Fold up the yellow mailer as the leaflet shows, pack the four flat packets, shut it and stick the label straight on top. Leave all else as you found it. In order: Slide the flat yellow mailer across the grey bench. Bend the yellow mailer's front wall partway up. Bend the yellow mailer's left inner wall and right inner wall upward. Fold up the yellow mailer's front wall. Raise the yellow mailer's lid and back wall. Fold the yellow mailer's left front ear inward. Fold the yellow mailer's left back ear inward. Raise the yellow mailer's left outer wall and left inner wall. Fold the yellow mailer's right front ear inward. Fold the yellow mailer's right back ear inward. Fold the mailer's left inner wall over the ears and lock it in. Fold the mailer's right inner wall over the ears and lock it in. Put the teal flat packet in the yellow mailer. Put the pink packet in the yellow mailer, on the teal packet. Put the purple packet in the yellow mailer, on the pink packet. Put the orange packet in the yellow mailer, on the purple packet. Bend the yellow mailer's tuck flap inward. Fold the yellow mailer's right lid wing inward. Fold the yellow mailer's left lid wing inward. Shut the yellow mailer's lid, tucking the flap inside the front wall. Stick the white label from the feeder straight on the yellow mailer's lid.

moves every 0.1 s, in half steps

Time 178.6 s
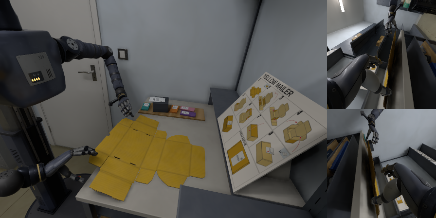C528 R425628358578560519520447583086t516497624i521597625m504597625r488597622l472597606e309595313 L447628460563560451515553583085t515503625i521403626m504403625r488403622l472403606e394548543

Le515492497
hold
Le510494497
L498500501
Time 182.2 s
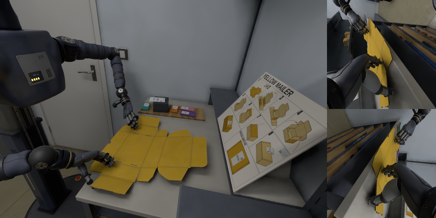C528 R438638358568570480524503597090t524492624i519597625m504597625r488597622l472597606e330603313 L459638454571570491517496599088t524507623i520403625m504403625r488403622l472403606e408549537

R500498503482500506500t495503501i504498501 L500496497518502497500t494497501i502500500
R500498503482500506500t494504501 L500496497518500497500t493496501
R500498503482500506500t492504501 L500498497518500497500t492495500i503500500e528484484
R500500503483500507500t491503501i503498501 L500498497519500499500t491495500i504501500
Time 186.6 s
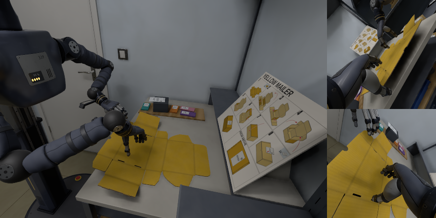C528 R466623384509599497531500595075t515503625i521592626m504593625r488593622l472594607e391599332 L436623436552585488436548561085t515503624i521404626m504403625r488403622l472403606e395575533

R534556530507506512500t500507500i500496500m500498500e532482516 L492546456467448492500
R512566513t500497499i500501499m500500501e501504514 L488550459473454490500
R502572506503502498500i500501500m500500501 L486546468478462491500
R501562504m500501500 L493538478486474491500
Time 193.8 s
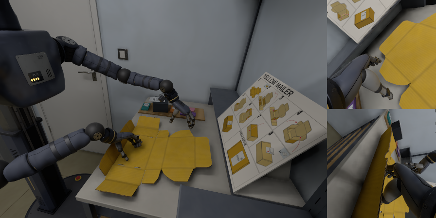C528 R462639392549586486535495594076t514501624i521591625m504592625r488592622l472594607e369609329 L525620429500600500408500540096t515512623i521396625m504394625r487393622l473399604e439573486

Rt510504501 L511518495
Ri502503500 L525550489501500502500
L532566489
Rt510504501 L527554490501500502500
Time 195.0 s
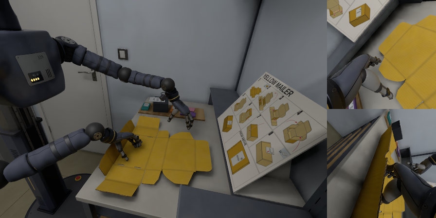C528 R462639392549586486535496594076t514502624i521592625m504592625r488592622l472594607e369609329 L521617428490599504409489539096t515511623i521397625m504394625r488395622l473399604e441571484

Rt511504501i501503500 L462428506502504506500t500495501m500505500r500505500l499501501
Rt512504501 L452430508502504506500t500496501m500505500r500504500
L432432513502506506500t500497500i500504500m500505500r500504500l500504502
Rt512505501i501502500 L404434518502510506500m500505500r500505500
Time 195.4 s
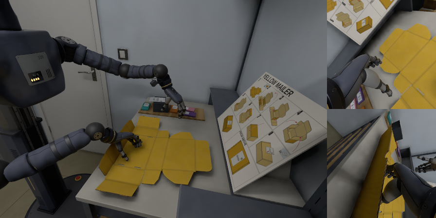C528 R462639392549586485535496594076t514501624i521593625m504592625r488592622l472594607e369609329 L510604430488599506410487542090t515506625i521402626m504399625r488400622l472401605e439567493

Ri501501500 L382444522502512506500i500503500m500505500r500505500e470488577
L372460525503512508500i500503500m500505500r500505500l500503501
Rt512505500 L369484524504514512500t500493499i500504500m500505500r500505500
L371510523507514517500m500505500r500505500
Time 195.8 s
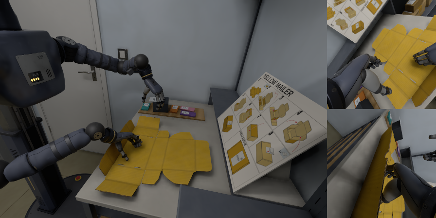C528 R462639392549586485534496594076t514501625i521593625m504592625r488592622l472594607e369609329 L479595436484598510416481550077t515499625i521408626m504407625r488407622l472405607e431566509

L385526520510512520500i500503500m500505500r500505500l500505502
Rt513505500i501500500 L411532514510510517500t500496500i500503500m500505500r500505500
L458522504505506511500t500495500i500503500m500505500r500505500l500507502
L517502493500500503500t500495500i500503500m500505500r500504500
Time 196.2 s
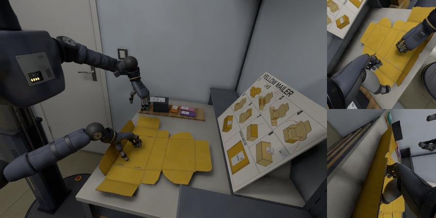C528 R462639392549586486534496594077t514501624i521593625m504592625r488592622l472594607e369609329 L464599438477596516421472554066t515493624i521411626m504413625r488413622l472412609e426567515

Ri501499500 L575486484494494495500t500496500i500503500m500505500r500504500l500504500
Rt513506501 L615476478491490487500t500496500i501503500r500503500
L634478476491488484500t500496500i501503500m500504500r500504500l500503500
L639486477492486486500t500496500i500504500e540488446
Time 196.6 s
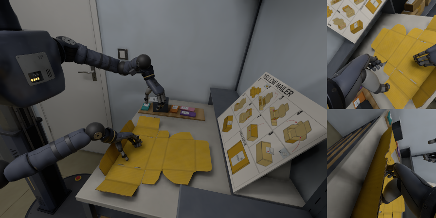C528 R462639392549586485534496594077t514501624i521593625m504592625r488592622l472594607e370609329 L488594433484598509415482549057t515489624i521415626m504418625r488418622l472416609e433566507

Ri501499500 L631494483492486486500t500496500i500504500m500504500r500504500l500504500
Rt514507500i501498500 L618498495494486485500i500504500
L582502534494490485500t500497500i500505500m500503500r500503500l500503500
L531506589494496485500i500505500
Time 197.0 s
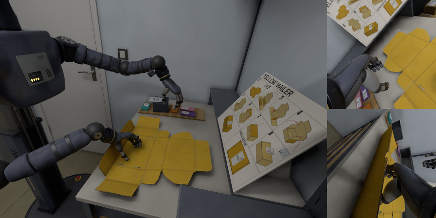C528 R462639392549586485534496594076t515502624i522593625m504592625r488592622l472594607e370609330 L509594436493600503410492542049t515485624i521420626m504422625r488421622l472420609e438564499

Ri500497501 L480512611494498485500t500493499m500502499
L444514589493498483500t500499500m500501500r500501500
Ri500497501 L417526549492498486500
L392544515493496488500
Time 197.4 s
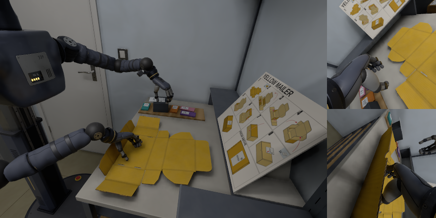C528 R462639393550586486534496594076t515501624i521592625m504592625r488592622l472594607e370609329 L498597452504600499409504541044t515482624i521423626m504423625r488422622l472420609e421566521

L374558498493492488500e412494572
L368562493493492488500
Rt514507501 L381556493495492489500
Rt514508501 L405546493497494492500
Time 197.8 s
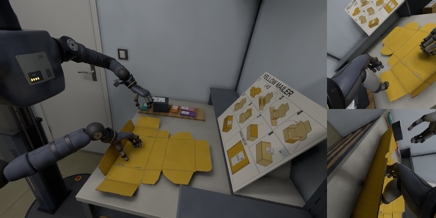C528 R462639392549586486534496594076t515501624i521592625m504592625r488592622l472594607e370608329 L471609452514599495408515535045t515483624i521423626m504423625r488422622l472420609e403565534

Ri501497500 L438530493499496496500
L475514496499498498500
hold
hold
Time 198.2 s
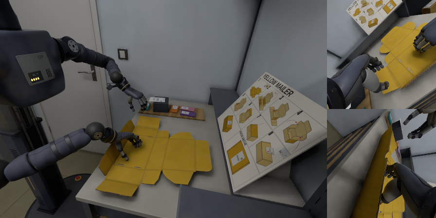C528 R462639392549586485534497594076t515501624i521592625m504592625r488592622l472594607e370608330 L462612451517598494407518533045t515483624i521423626m504423625r488422622l472420609e399565536

L504502499
hold
hold
Ri500497501
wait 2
L502500499
Rt514508500
hold
Ri501497500
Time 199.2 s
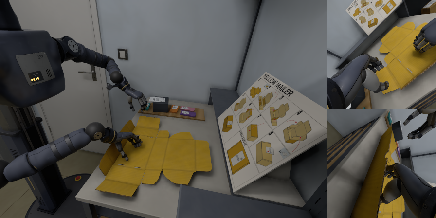C528 R462639392549586486534496594076t515501624i521592626m504592625r488592622l472594607e370608329 L462612451517598494407518533045t515483624i521423626m504423625r488422622l472420609e399565536

L506502498t500502500i500498500m500498500r500498500l500498500
L516502495501500502500
L528502491t500504500i500496500m500496500r500496500l500497500
L541502488501500504500t500504500i500496500m500496500r500496500l500497500
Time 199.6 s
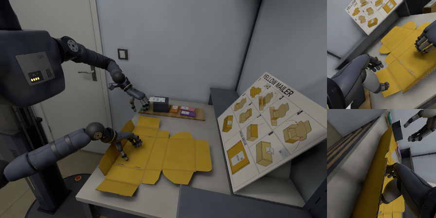C528 R462639392549586485534496594076t515501624i521592625m504592625r488592622l472594607e370608329 L466612450516599495407517533051t515486624i521420626m504420625r488419622l472417609e401567535

L545502487t500504500
Rt513509500 L548500484501500504500t500506500i500495500m500495500r500495500l501495500
L553500484501500504500t500504500i500497500m500497500r500497500l501497500
Rt513509501 L557500483502500503500t500507500i500493500m500493500r500493500l500494499
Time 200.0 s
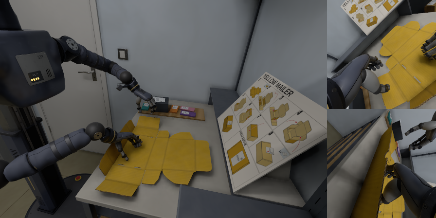C528 R462639392549586485534496594076t515501624i521592625m504592625r488592622l472594607e370608329 L476612446512599495407513534061t515491624i521415626m504415625r488415622l473412609e407572529

Ri500496500 L561500482502500503500t500503500i500497500m500496500r500496500l500497500
L565500480502500506500t500508500i500492500m500492500r500492500l500494498
L568500477502500506500t500504500i500496500m500496500r500496500l500497499
Rt512509500 L571500475501500504500t500508500i500492500m500493500r500493500l500493497e547504453
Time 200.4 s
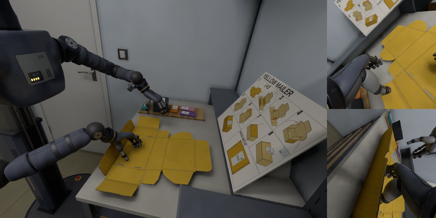C528 R462639392549586485534497594075t515502625i521591625m504592625r488592622l472594607e370609330 L490612442508600497406509534076t515498624i521408626m504408625r488407622l473408608e416575519

L575502474502500506500t500504500i500496500m500496500r500496500l499494498
L595508470505506506500t500508500i500493500m500492500r500492500l500493497
L612520463503512508500t500505500m500495500r500495500
Rt512509501 L610526464503516508500t500507499i500494499m500492500r500493500l500494497
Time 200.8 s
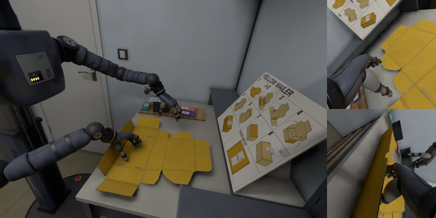C528 R462639392549586485534497594075t515502624i521591625m504592625r488592622l472594607e370608330 L510615435502600499408502540093t515507624i521399626m504400626r488399622l472400605e429575504

Ri501498501 L601532468505518506500
L593534471504516505500t500504499i500496499m500495500r500495500l500497498
L581538475504514505500l500498499
L567542480504512505500
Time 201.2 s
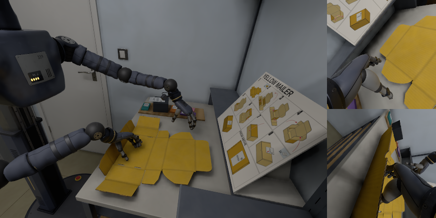C528 R462639392549586485534496594075t515502625i521591626m504592625r488592622l472594607e369608329 L528622429496600502414496551096t515511623i521396625m504394626r487393622l473397603e440571483

Rt511509500 L547548486502508503500
L527552493503502500500
L513552498504500502500
Rt511508501i501498500 L507546500502500503500
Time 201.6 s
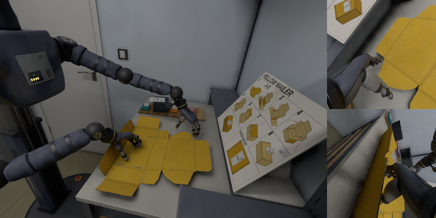C528 R462639392549586485534496594075t515502624i521591626m504592625r488592622l472594607e369608329 L533631428494600504415493553096t515512623i521396625m504394626r487393622l472395602e444568468

L502540499502500503500
Ri502499500 L497530500505500506500
L494516499506500508500
L489508498506500508500i500499500
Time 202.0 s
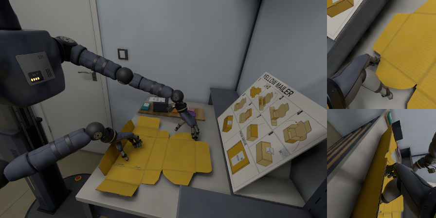C528 R462639392549586485535496594075t515502625i521591625m504592625r488592622l472594607e369608330 L532636428489599506416488552096t515512623i520394624m504394626r488393622l472395602e445565460

Rt510509500 L484504499505500506500
L483504500505500506500
L486504501i503505502
Ri501500500 Li503509504
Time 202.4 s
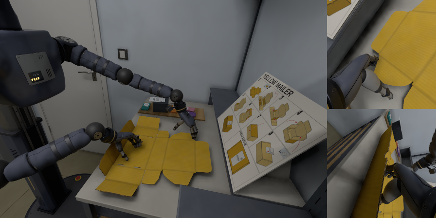C528 R462639392549586486535496594075t515501624i521591625m504592625r488592622l472594607e369608329 L530636428486599509415484551096t515512623i518386621m504394626r487393622l472395602e444567463

L493506498i504511505
Li504513506
Ri501500500 Li504514506
Li505515506
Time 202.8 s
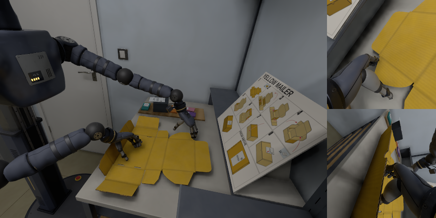C528 R462639392549586486534496594075t515501624i521591625m504592625r488592622l472594607e369608329 L530636428487599509415484550096t515512623i518390622m504394626r487393622l472395602e444567464

Rt509509501i501501500 Li505514505
L490498497i506515505
Rt509510501 L489484498i506513505
Ri500501500 L486472498i506511504
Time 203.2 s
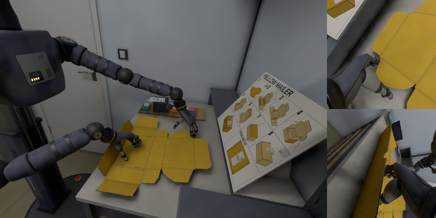C528 R461639393549586486534496594076t515500624i522591625m504592625r488592622l472594607e369608329 L529632429487599509415484550096t515512623i518396625m504394626r487393622l472395602e444567466

L486464498i507510503
Rt509511501 L480456497501504504500i507510503
Rt509512501i500501501 L475452496500504507500t500499500i507511503m500502499r500502500l500501501e501492542
L467452499t501500500i507508503m500500499r500501500l500501500
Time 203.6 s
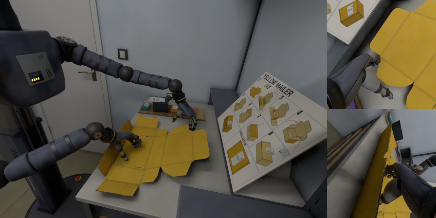C528 R461639392549586485535497594077t515500624i521592625m504592625r488592622l472594607e369609329 L527622429486599509415484550096t515511623i520397625m504394625r488394622l472396602e444566475

Rt508512501 L458450501t500497501m500501500
L447446502502504506500i504505502m500503501r500503500l500501501
Rt508512501 L437440502502502506500t500497501i502504501m500502500r500500499l500499500
L436446500502500506500t500496501i500501501m500505500r500504500l500502502
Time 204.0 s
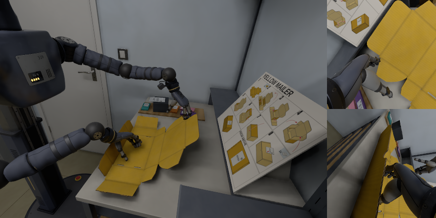C528 R461639392549586485535496594076t515501624i520592626m504592625r488592622l472594607e369609329 L518608430486599509415483549096t515509624i521396625m504397625r488396622l472397603e442566487

Rt508512501 L441456501502498506500t500494501i500503501m500501500r500505500l500504502
Rt508512501i502500499 L460474500t500484503i501508503m500502501l500504502
L482492499t500475503i501515504m500504501
Lt500478502
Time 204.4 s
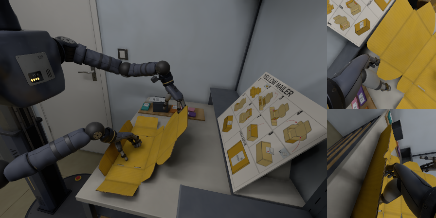C528 R461639392549586485535497594076t515502624i521593625m504592625r488592622l472594607e369609330 L510600431485599509414483548072t515488628i519402626m504401626r488401622l472401605e441565493

L497510500t501485500i501511503m500505500r500501500l500501501
Lr500502500
Ri501498501 Lt500499499l500502501
Lt499526497i502493498m500499499r500500499l500499500
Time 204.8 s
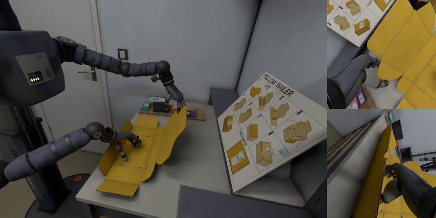C528 R461639392549586485535497594076t515502625i521593625m504592625r488592622l472594607e369609330 L510600431485598509414483548060t516480627i519404627m504405626r488403622l472402606e441565493

L469500505502500503500t499523498i502494498m500499499r500503500l500503501
Ri501498500 L424482511t500510499i502500500m500502499
L387472516501498502500t500488501i502510503m500505500e466500572
Ri501498500 L367474518501498504500t501476500i502517504m500507500
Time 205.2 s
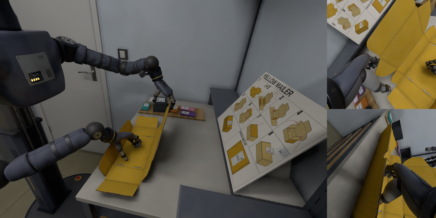C528 R461639392549586485535497594076t515501625i521593625m504592625r488592622l472594607e369609330 L496595433485599508413483546077t515494626i520398625m504406625r488405622l473408608e436565502

L365492519503502508500t501484500i501512503m500504500
Rt507512501 L368512520507508512500t501488498i500510500m500505500r500504500l499499500
L381528518507512517500t499514498i501504497m500503500r500507500l500503501
Ri501497501 L402534515509512518500t499512499i501508496m500505500r500510500l500503501
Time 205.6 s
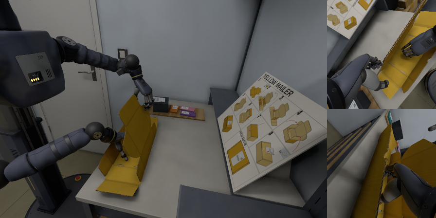C528 R461639392549586485535497594076t515501625i521593625m504592625r488592622l472594607e369609330 L468596437480597512416476550051t516479625i521412627m504413625r488409622l473409608e427566514

L450524507507508512500t499512499i501504496m500502500r500505500l500504501
L510504497502502503500t500502499i500502498r500501500l500501500
L569488486496494495500t500499500i500502501r500506500l500507500
Ri502497500 L615476480491490487500t500494500i500504502m500501500
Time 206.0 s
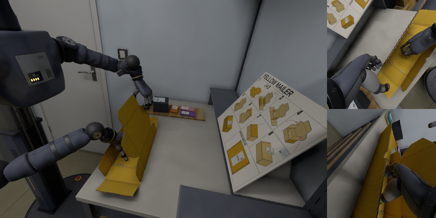C528 R461639392549586485535496594076t515501625i521592626m504592625r488592622l472594607e369609330 L470597436479597513417475550058t515489624i521416624m504415625r488417622l473416610e428567513

L636478479491488484500t500493500m500502500
Ri502496500 L642486480491486484500t500493500i500505501m500503500r500503500l500502500
L635494488494486485500t500494500i500505500m500504500r500503500l500503500e533488454
L622498500494486485500t500494499i500506500m500505500r500504500l500504500
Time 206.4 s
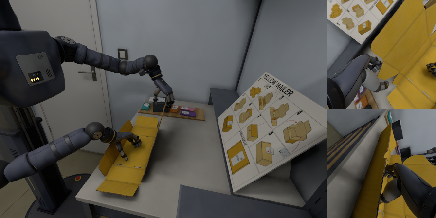C528 R461639392549586485535497594076t515501625i521592625m504592625r488592622l472594607e369609330 L499593433488599506410487542045t515480624i521421625m504419625r488422622l473421609e436565503

L581502540494490485500t500492499i500506500m500505500r500501500l500501500
Rt506511500i501496501 L528506589494494485500t500504500i500501500
L477510607494498485500
L442516587494498485500
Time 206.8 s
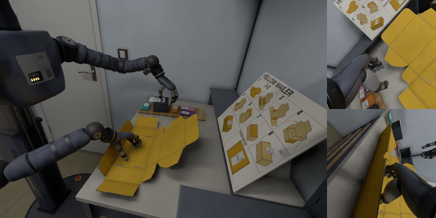C528 R461639393549586485535496594074t514503624i521591626m504592625r488592622l472594607e369609330 L502595450499600501408499539043t515482624i521424625m504423625r488423622l473421609e429565513

L415530550494496485500
L391546513494496485500
L374558494495494486500
Rt507509501i501498500 L369562487495492489500
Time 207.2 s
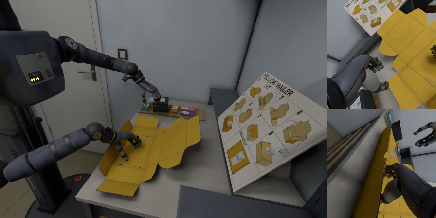C528 R461639392549586486535496594073t514503624i521591626m504592625r488592622l472594607e369609330 L477604453511599497407512535045t515483624i521423625m504423625r488423622l473421609e410565531

L383556486496492491500e440494537
Rt507508501 L406546490497494492500
L442530493496496495500
Ri501498500 L480514497
